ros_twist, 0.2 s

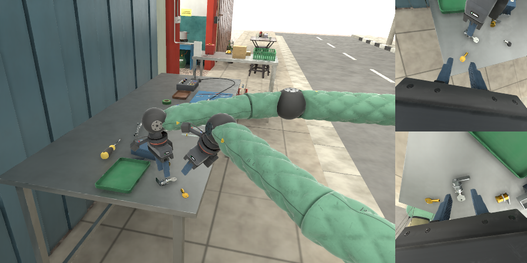R 1066 -276 59, -12 -8 -99, 57 -82 0, 42. L 965 -157 150, 41 -38 -83, -59 -80 8, 36. Camera 943 612 628, 0 -91 -41, -100 -2 3

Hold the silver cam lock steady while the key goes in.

right_twist: {linear: {x: 0.006, y: -0.066, z: 0.181}, angular: {x: 0.00, y: 0.00, z: 0.00}}
right_gripper: {position: 0.042}
left_twist: {linear: {x: -0.002, y: 0.001, z: 0.002}, angular: {x: 0.00, y: 0.00, z: 0.00}}
left_gripper: {position: 0.036}
